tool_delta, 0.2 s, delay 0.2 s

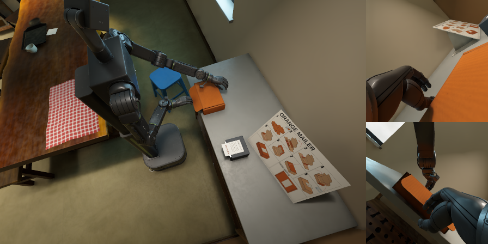R -106 1086 683, 59 79 19, 75 -61 24, 21, tips 13 22 104, 18 56 105, 3 54 104, -11 56 102, -23 58 92. L 149 1046 747, 50 85 -16, -80 53 27, 20, tips 12 -23 104, 17 -56 105, 3 -56 105, -11 -56 102, -24 -58 92. Base. Camera 1119, -12 89 43, 99 14 0

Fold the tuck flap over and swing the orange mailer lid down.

R501497502500500500499t500501500i500500500m500500500 L500500500500500500503t501502500m500500500l500500500 B500500500
